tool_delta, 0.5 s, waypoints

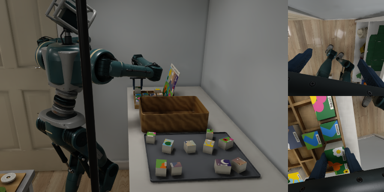R -39 544 1601, 0 100 0, -100 0 -6, 41. L -414 439 1728, 0 100 -1, 98 0 -19, 110. Base. Camera 630, 0 35 94, 100 -1 0

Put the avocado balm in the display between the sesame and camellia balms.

R500500529500500498498 L500500500 B501500500
